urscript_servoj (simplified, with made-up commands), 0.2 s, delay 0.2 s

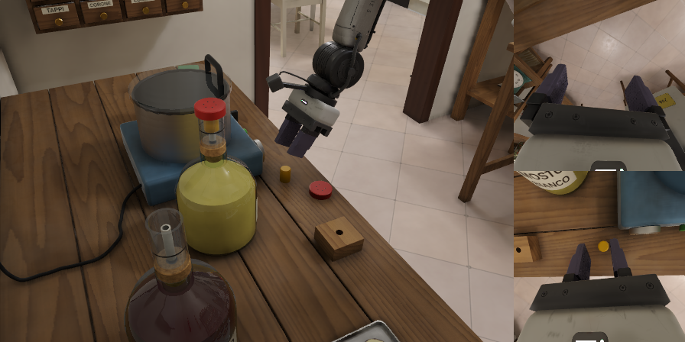R joints -13 137 -48 122 -31 -11 -11, 343 -601 88, 52 -19 -83, -35 -94 0, 34. L joints 112 12 -83 78 -69 103 17, 520 -3 348, 0 -4 -100, -79 -61 3, 94. Torso joints 280. Camera 918 -219 555, -61 -50 -61, -63 78 0
right: servoj([-0.2219, 2.3830, -0.8358, 2.1219, -0.5443, -0.1875, -0.1915])
right: rq_move(163)
left: servoj([1.9586, 0.2173, -1.4465, 1.3561, -1.2127, 1.8049, 0.2998])
left: rq_move(0)
set_torso([0.280])

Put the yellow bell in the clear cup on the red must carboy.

right: servoj([-0.2695, 2.3445, -0.8186, 2.0925, -0.5435, -0.2145, -0.2033])
